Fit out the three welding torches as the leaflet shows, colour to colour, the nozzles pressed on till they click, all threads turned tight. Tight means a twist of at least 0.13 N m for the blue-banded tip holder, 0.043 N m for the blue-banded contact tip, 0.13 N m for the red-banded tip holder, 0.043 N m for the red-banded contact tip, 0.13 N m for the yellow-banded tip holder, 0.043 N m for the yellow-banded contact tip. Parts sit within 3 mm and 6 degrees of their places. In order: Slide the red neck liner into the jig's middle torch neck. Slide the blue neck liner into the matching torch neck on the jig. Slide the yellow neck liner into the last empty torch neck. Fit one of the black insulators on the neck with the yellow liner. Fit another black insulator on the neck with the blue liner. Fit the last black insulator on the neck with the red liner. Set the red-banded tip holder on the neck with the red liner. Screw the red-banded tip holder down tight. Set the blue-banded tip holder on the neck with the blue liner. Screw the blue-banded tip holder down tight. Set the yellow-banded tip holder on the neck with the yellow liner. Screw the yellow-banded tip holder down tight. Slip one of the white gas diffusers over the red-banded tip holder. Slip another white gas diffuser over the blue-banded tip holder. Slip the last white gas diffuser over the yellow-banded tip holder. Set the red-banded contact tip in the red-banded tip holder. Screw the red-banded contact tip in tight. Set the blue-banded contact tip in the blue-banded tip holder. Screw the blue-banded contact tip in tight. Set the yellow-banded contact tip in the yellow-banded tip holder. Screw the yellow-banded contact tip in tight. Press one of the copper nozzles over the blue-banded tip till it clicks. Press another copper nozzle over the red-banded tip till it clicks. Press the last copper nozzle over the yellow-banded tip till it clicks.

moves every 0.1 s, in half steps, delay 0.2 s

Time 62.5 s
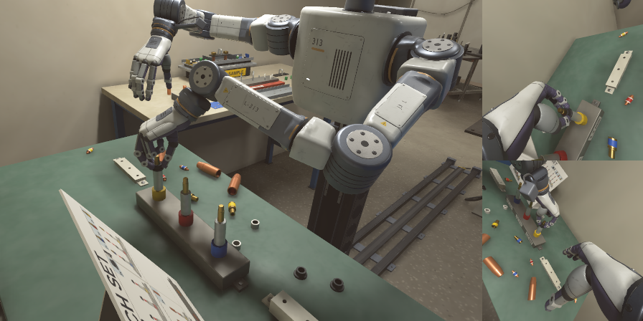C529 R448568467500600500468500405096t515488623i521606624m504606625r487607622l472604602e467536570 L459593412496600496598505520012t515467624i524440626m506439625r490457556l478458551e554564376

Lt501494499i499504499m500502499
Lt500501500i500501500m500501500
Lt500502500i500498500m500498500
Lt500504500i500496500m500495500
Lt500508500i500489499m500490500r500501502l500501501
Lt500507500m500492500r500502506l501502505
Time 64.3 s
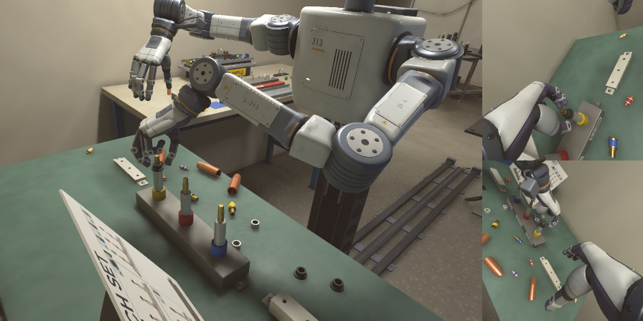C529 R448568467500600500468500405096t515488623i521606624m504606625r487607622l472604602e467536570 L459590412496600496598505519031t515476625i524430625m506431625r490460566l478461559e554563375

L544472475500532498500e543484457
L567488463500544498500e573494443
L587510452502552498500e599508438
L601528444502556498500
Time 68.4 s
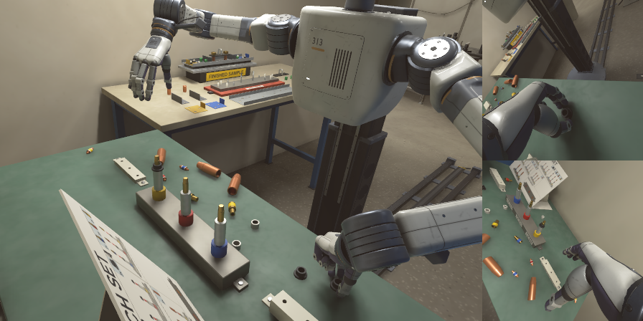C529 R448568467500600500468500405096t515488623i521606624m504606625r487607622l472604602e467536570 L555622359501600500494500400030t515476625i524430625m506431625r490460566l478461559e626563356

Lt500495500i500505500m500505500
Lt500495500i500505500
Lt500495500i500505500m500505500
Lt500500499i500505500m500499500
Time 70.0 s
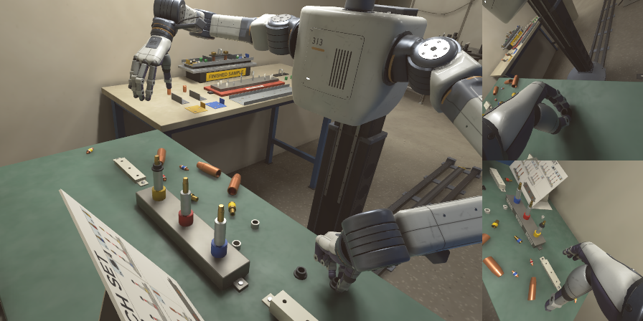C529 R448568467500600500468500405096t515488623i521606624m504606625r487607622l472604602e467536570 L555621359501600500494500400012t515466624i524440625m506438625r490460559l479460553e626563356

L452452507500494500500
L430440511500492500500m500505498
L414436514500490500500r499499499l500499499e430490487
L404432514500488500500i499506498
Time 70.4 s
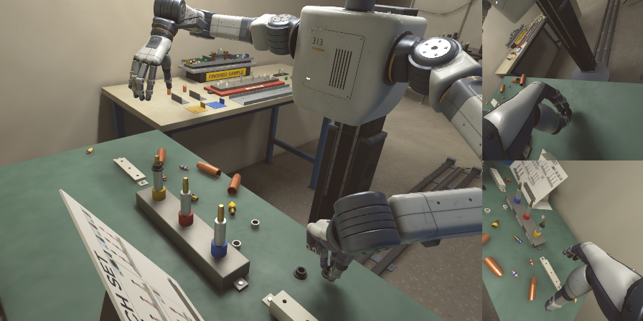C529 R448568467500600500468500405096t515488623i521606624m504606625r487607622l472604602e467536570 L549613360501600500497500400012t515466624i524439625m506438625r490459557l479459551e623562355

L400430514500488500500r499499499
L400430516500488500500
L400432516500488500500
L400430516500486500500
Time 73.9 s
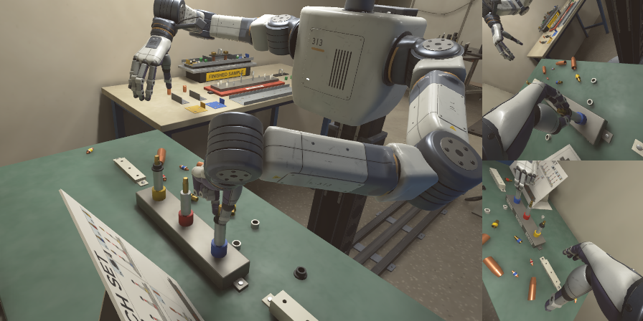C529 R448568467500600500468500405096t515488623i521606624m504606625r487607622l472604602e467536570 L498593368496600504520505402012t515466624i524440625m506438625r490458556l478458551e578558358

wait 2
Lt500495499i499503499m500503499
Lt501500500i500501500m500501500
Lt500502500i500498500m500498500
Lt500504500i500496500m500495500
Lt500507500i500492500m500492500r500501502l500501501
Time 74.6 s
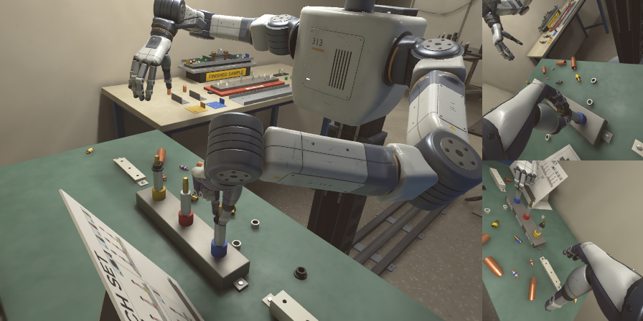C529 R448568467500600500468500405096t515488623i521606624m504606625r487607622l472604602e467536570 L498593368496600504520505402013t515467624i524439625m506438625r490458556l478458551e578558358

Lt500507500i500493500m500493500r500502506l501502505
Lm500497501r500501505l500501504
Lt500502500l501502504
Lr500500502l500501504
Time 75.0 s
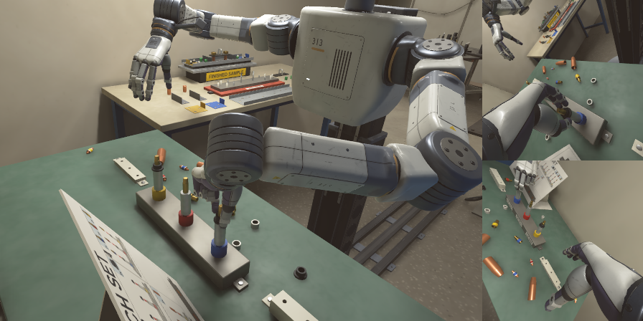C529 R448568467500600500468500405096t515488623i521606624m504606625r487607622l472604602e467536570 L498593368496600504520505402027t515474624i524433625m506431625r490459558l478460552e578558358

Lr500500502l501501504
Ll500499503
Lr500500502l501500502
L500498500r500500502
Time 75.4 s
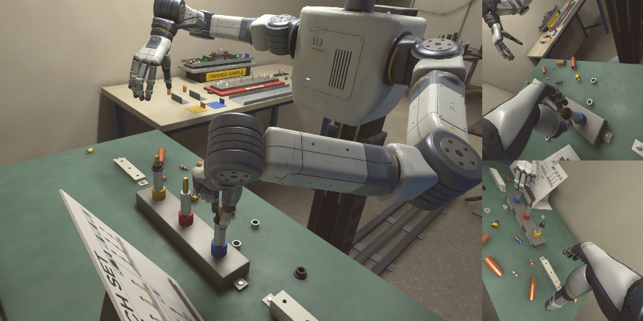C529 R448568467500600500468500405096t515488623i521606624m504606625r487607622l472604602e467536570 L498593368496600504520505402030t515476624i524431625m506431626r490459562l478461558e578558358

L500492500
L500484500r500500502
L502474500
L514478500
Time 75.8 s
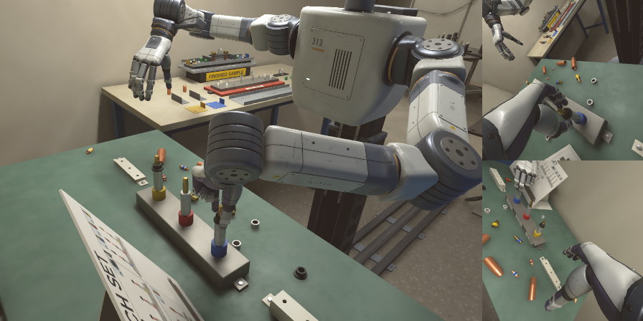C529 R448568467500600500468500405096t515488623i521606624m504606625r487607622l472604602e467536570 L498592368496600504520505402030t515476624i524431625m506431626r490459565l479461560e578558358

L532490497500500498500
L556514495
L578536492498500498500
L592558492498500498500e596520484
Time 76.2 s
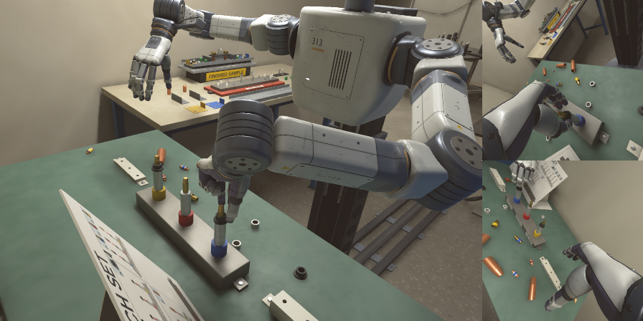C529 R447568467500600500468500405096t515488623i521606624m504606625r487607622l472604602e467536570 L502589368497600504520504402030t515476624i524431625m506431626r490459566l479461560e581557357

L600568494498500496500e602520490
L600568494498500496500
L596568494496500498500
L584564494498500498500
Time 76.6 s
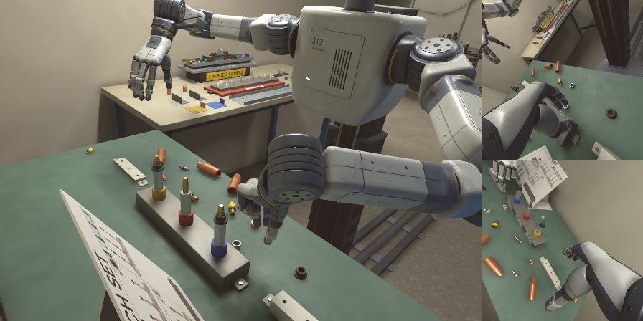C529 R448568467500600500468500405096t515488623i521606624m504606625r487607622l472604602e467536570 L521600367498600502520502402030t515476624i524431625m506431626r490459566l479461560e599561354

L566556495498500498500
L544544497
L522528498
L508514500
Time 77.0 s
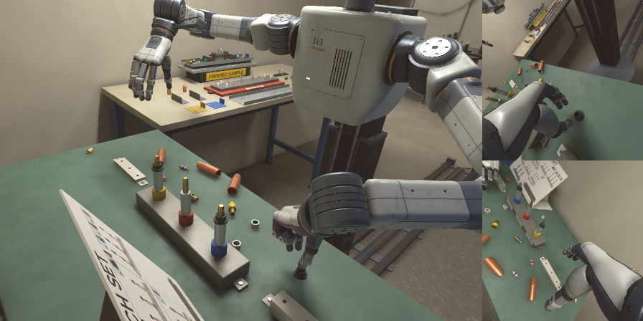C529 R448568467500600500468500405096t515488623i521606624m504606625r487607622l472604602e467536570 L537613365499600500520500402030t515476624i524431625m506431626r490459566l479461560e616564355

hold
L500502500
hold
L500500500
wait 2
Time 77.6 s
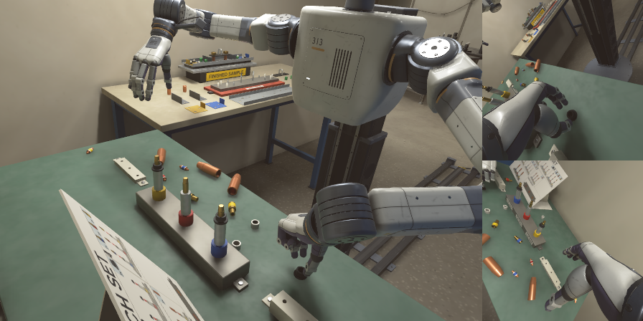C529 R448568467500600500468500405096t515488623i521606624m504606625r487607622l472604602e467536570 L539616365500600500520500402030t515476624i524431625m506431626r490459566l479461560e619565355

L500506500
L500512500500500498500
L500522502
L500526502
L500524500
L500516500
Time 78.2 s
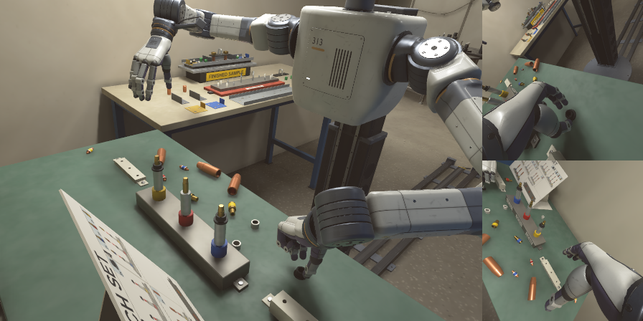C529 R448568467500600500468500405096t515488623i521606624m504606625r487607622l472604602e467536570 L539618365500600500520500402030t515476624i524431625m506431626r490459566l479461560e618565355

hold
hold
hold
Lt500495500i500504500m500506500
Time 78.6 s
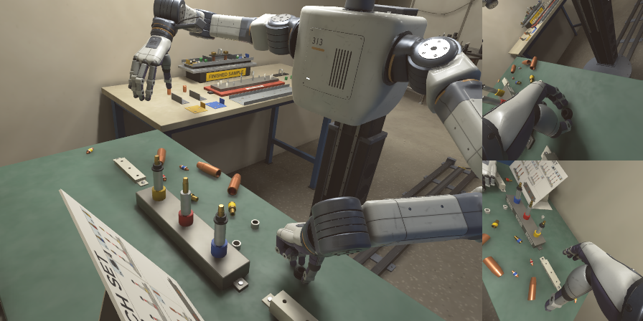C529 R448568467500600500468500405096t515488623i521606624m504606625r487607622l472604602e467536570 L539621366501600500520500402030t515476624i524431625m506431626r490459566l479461560e618567356

hold
Lt500495500i500504500m500506500
Lt500496500i500504500m500506500
Lt500496500i500504500m500506500
Lt500496500i500504500m500506499
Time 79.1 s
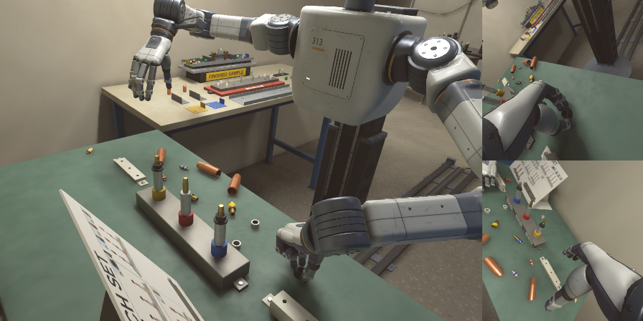C529 R448568467500600500468500405096t515488623i521606624m504606625r487607622l472604602e467536570 L539621366500600500520500402021t515471624i524435625m506437626r490459566l479461560e618567356

Lt500501500i500505500m500500499
Li500505500
Li500505500
Lt500494499i499500500m500503500
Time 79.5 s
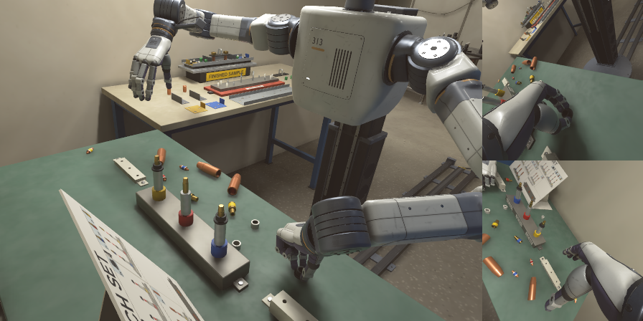C529 R448568467500600500468500405096t515488623i521606624m504606625r487607622l472604602e467536570 L539621366500600500520500402016t515470625i524439625m506439626r490459566l479461560e618567356

Lt501489498i499501499m500505499r500500498l500499498
Lt501491498i499500499m500503499r500500497l500500497
Lt501492498i500502499m500504498
Lt501492498i500503499m500506497r500500497l501500497
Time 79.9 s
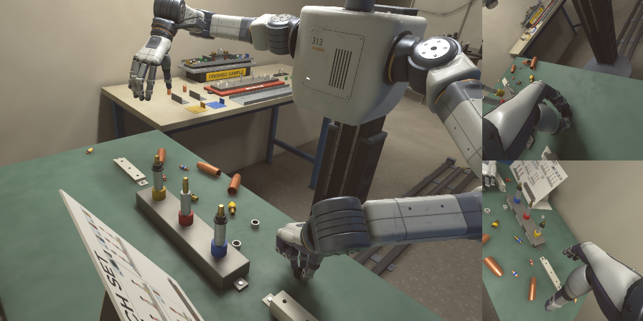C529 R448568467500600500468500405096t515488623i521606624m504606625r487607622l472604602e467536570 L539621366500600500520500402014t515470625i524441626m506439626r490459566l479461559e618567356

Li499504499r500500497
Ll501499498
Lt500492498r500500497l500499498
Ll500499498
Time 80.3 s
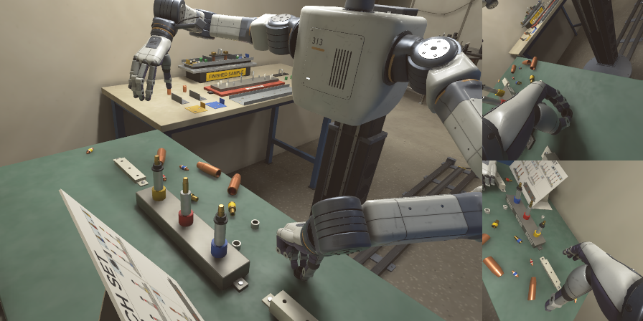C529 R448568467500600500468500405096t515488623i521606624m504606625r487607622l472604602e467536570 L539621366500600500520500402014t515468624i524441625m506439626r490460562l479461556e618567356

L498494500r500499497l500499498
L494486502
L478472508
L462460515r500499498l500499499
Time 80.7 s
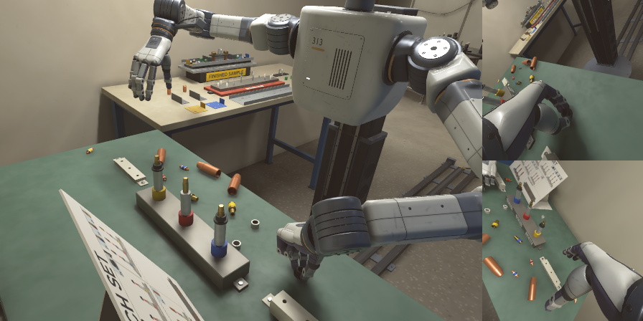C529 R448568467500600500468500405096t515488623i521606624m504606625r487607622l472604602e467536570 L539621366501600500520500402013t515468624i523441625m506440625r490459559l479460553e618567356

L438446523
L419436532e424488494
L403432538e406484496
L399430542e398482502
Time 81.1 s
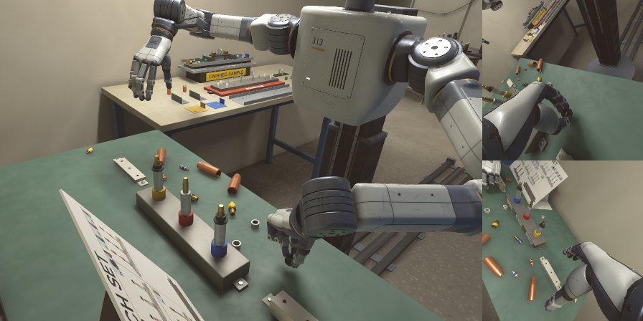C529 R448568467500600500468500405096t515488623i521606624m504606625r487607622l472604602e467536570 L531613368500600500520500402013t515469624i523441625m506440625r490458557l478459552e612566355

L397432542e394482510
L397430542e392474516
L397432542e388468522
L397432542e393460528
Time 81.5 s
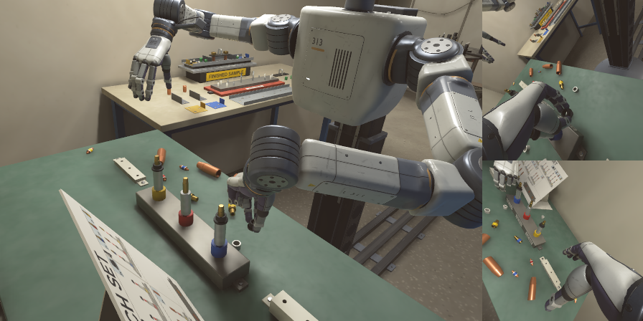C529 R447568467500600500468500405096t515488623i521606624m504606625r487607622l472604602e467536570 L511599377501600500520500402013t515468624i523441625m506440625r490458556l478458552e591562356

L403440540e397460534
L407446538t499491497i500504498r500499500l500500499e407456538
L427466531t499489497i500505498m500506498
L446484521
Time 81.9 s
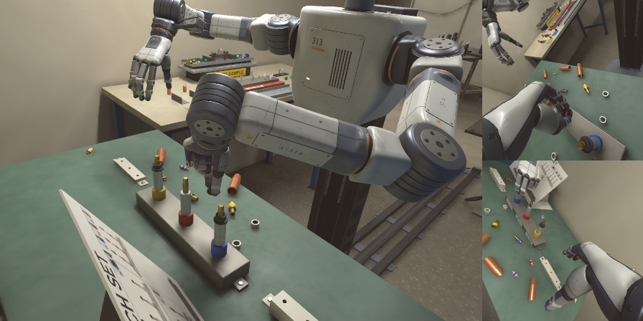C529 R447568467500600500468500405096t515488623i521606624m504606625r487607622l472604602e467536570 L490586385501600500520500402013t515468624i523441625m506440625r490458556l478458552e569555361

L472502511t500489497
L488508504t501493498i499502499m500505498
L498508500
hold
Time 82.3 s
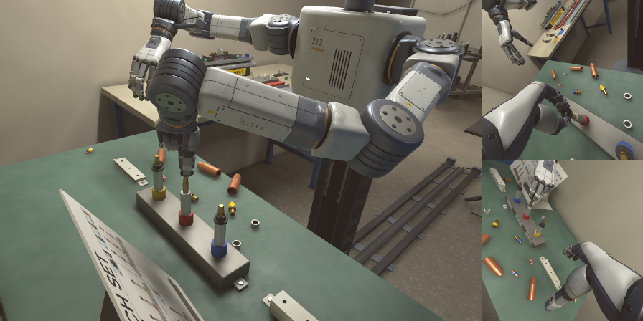C529 R447568467500600500468500405096t515488623i521606624m504606625r487607622l472604602e467536570 L478581390501600500520500402013t514468624i524441625m506440626r490457556l478458551e558550367

hold
hold
L500500500
hold
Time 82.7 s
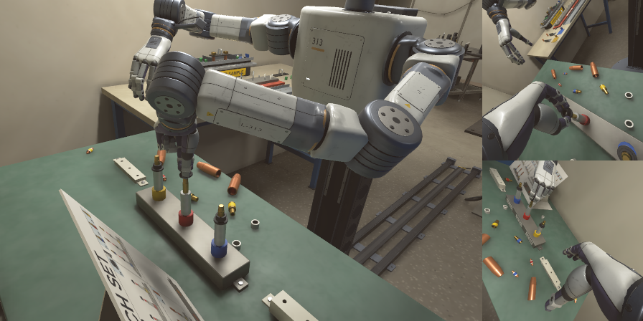C529 R448568467500600500468500405096t515488623i521606624m504606625r487607622l472604602e467536570 L478582390500600500520500402013t515468624i524441625m506440625r490457556l478458551e558551368

hold
L500500500500500502500
L500502500500500506500
L502502500502500510500
L504502500502500512500
L504504500502500512500
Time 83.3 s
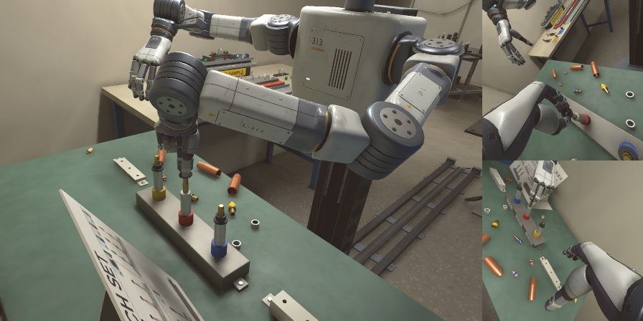C529 R447568467500600500468500405096t515488623i521606624m504606625r487607622l472604602e467536570 L478583390498600500520500402013t515468624i524441625m506440625r490457556l478458551e558551367

L502508500502500510500
L500512500502500506500
L500514500
L500518500
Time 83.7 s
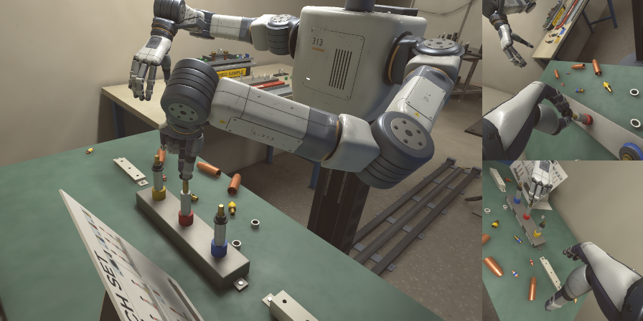C529 R448568467500600500468500405096t515488623i521606624m504606625r487607622l472604602e467536570 L478584390490600501520503402013t515468624i524441625m506440625r490457556l478458551e562554365

L500522500
L500524500
L500524500
L500522500m499506497l501500501
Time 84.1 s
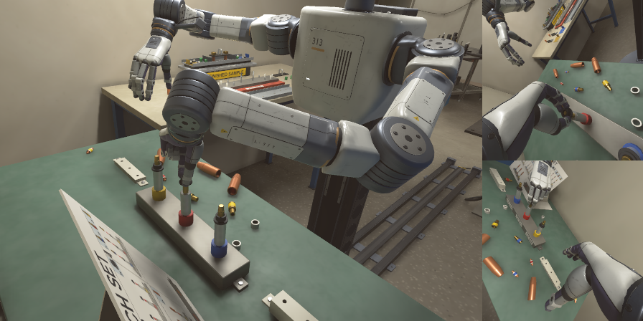C529 R448568467500600500468500405096t515488623i521606624m504606625r487607622l472604602e467536570 L478588390490599502520504402013t515468624i524441625m506440625r490457556l478458551e563556365

L500520500
L500514500
L500510500
hold
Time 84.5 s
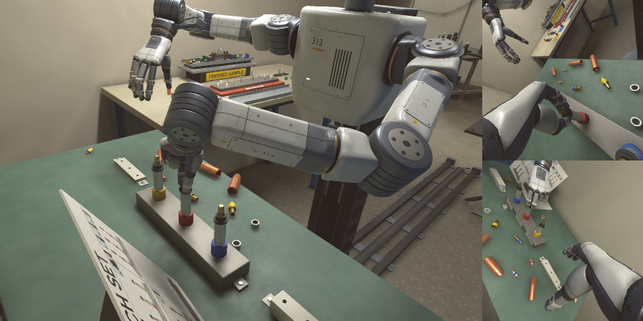C529 R448568467500600500468500405096t515488623i521606624m504606625r487607622l472604602e467536570 L478592390490599502520504402013t515469624i524441625m506441625r490457557l478458551e563558366

hold
hold
hold
hold
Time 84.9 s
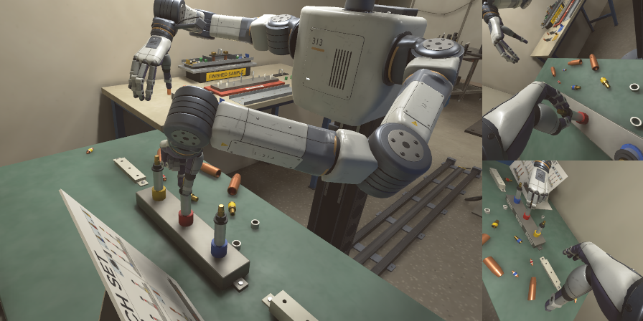C529 R448568467500600500468500405096t515488623i521606624m504606625r487607622l472604602e467536570 L478593390490599502520504402013t515469624i524441625m505441625r490457557l478458551e564559366

Lt500496499i500501500m500502499
Lt499500500i500501500m500501500
Lt500502500i500498500m500498500
Lt500504500i500496500m500496500
Lt500506500i500492500m500492500r500501502l500501501
Li500493500m500492500r500502503l500502504
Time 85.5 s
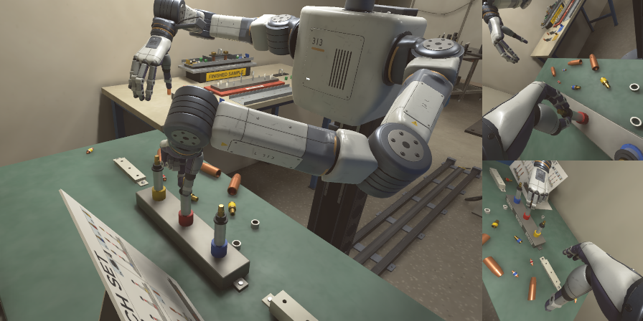C529 R448568467500600500468500405096t515488623i521606624m504606625r487607622l472604602e467536570 L478593390490599502520504402015t515470625i524440625m505440625r490457557l478458551e564559366

Lt500503500m501495500r500501503l500501503
Lr500501506l501502503
Li500499501r500501505l501501504
Lr500501505
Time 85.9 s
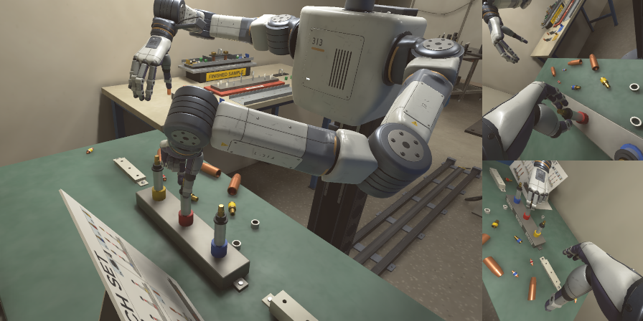C529 R448568467500600500468500405096t515488623i521606624m504606625r487607622l472604602e467536570 L478593390490599502520504402029t514475624i524433625m506431625r490459559l478460554e564559366

Ll500500503
hold
L500496500r500500501l500500501
L500492500
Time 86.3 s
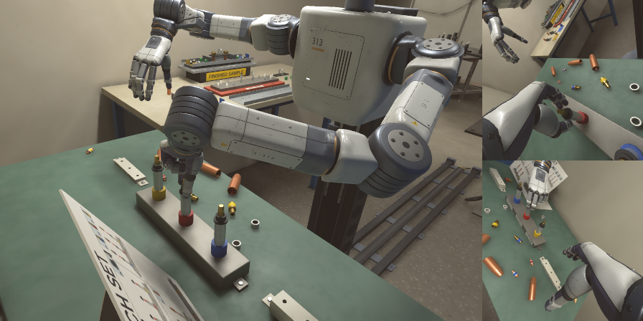C529 R448568467500600500468500405096t515488623i521606624m504606625r487607622l472604602e467536570 L478593390490599502520504402029t514476624i524431626m506431625r490460565l479461559e564559366

L500480500
L500468500
L508460496500496500500
L520462490500494500500
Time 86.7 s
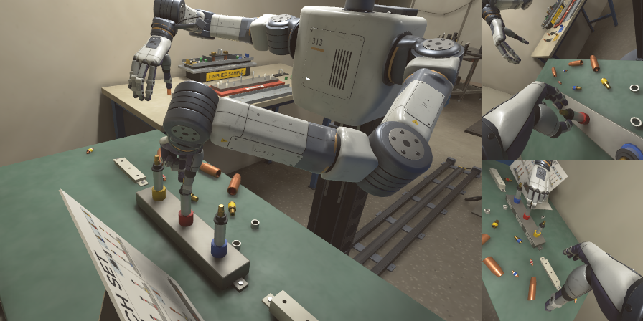C529 R448568467500600500468500405096t515488623i521606624m504606625r487607622l472604602e467536570 L478590390490599502520504402029t514476624i524431626m506431625r490460566l479461559e563558366

L540474475500488500500
L561494463500484498500e569502463
L581516450500482498500
L593532442500480498500
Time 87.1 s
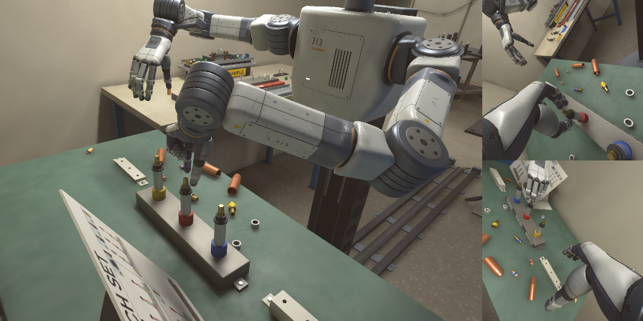C529 R447568467500600500468500405096t515488623i521606624m504606625r487607622l472604602e467536570 L484584387490599501526503403029t514476624i524431626m506431625r490460566l479461559e567556363

L599544438500480498500
L599546436500480498500
L591546430500480498500
L576544422500480498500e592500490
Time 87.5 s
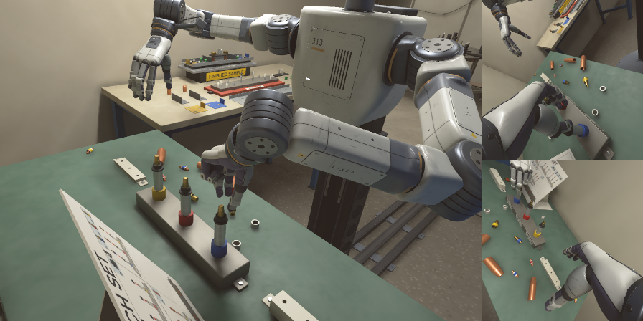C529 R448568467500600500468500405096t515488623i521606624m504606625r487607622l472604602e467536570 L503590375491600499539502408029t514476624i524431626m506431625r490460566l479461559e589560355

L562544411500478498500
L548542397498478498500
L536542389500480498500
L530542385500480498500
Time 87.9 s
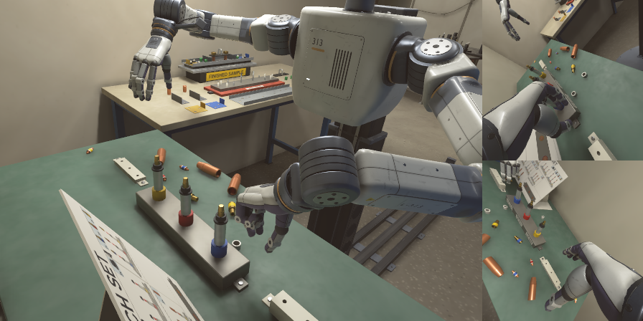C529 R448568467500600500468500405096t515488623i521606624m504606625r487607622l472604602e467536570 L518599358492600497553502415029t514476624i524431626m506431625r490460566l479461559e608561353

L528544385500480496500
L528542389498480498500
L522538406498482498500
L519536426498486498500
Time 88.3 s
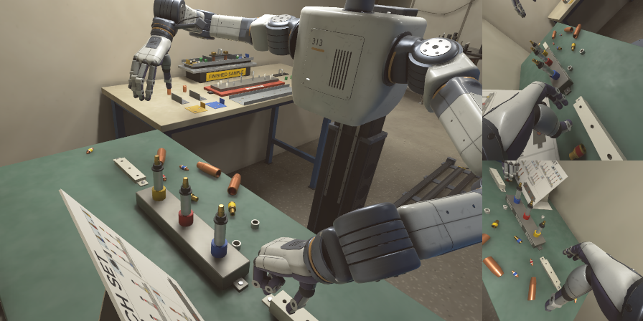C529 R448568467500600500468500405096t515488623i521606624m504606625r487607622l472604602e467536570 L524608335494600497564501423029t514476624i524431626m506431625r490460566l479461559e611562353

L511530450498492498500
L505522474498496500500
L502512490
hold
